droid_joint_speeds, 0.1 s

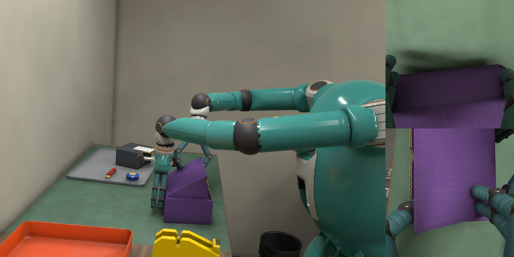R joints 72 54 -57 99 -90 69 -134, 493 -83 121, 7 45 -89, 98 13 14, 60, tips 0 -39 145, 12 36 146, -12 41 146. L joints 87 17 -68 46 -99 77 -46, 590 -9 51, 5 -13 -99, -1 -99 13, 126, tips 0 76 145, 12 -74 147, -12 -74 147. Torso joints 475. Base. Camera 498 1186 548, 0 -97 -22, -100 -2 8

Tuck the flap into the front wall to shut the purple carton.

[-0.03, 0.01, -0.01, 0.06, -0.04, -0.03, 0.04, 0.39, 0.000, -0.051, 0.000, 0.000, 0.027, 0.008, 0.000, 0.050, 0.001, 0.00, 0.01, 0.00, 0.03, 0.00, 0.00, 0.02, 0.00, 0.000, 0.000, 0.000, 0.000, 0.000, 0.000, 0.000, 0.000, 0.000, -0.001, 0.000, 0.000, 0.00]
